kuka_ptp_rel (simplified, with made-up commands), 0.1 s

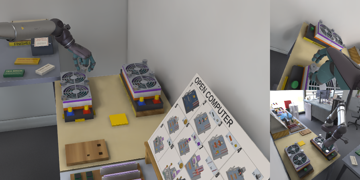R joints -54 41 -25 65 -19 62 70, 596 322 97, -1 0 -100, 89 -46 -1, 37, tips 15 21 124, 24 72 125, 7 74 125, -10 41 61, -22 40 55. Torso joints 501. Base. Camera 246 -1001 848, 36 76 -54, 91 -41 2

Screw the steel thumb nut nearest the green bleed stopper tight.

PTP_REL {A1 5.16, A2 -1.99, A3 5.44, A4 2.36, A5 2.57, A6 -5.21, A7 -12.22}
GRIP(36.6)
SET_ring({ring_x 0.0, ring_y -1.0, ring_z 1.5})
SET_little({little_x 0.1, little_y -1.1, little_z 1.5})
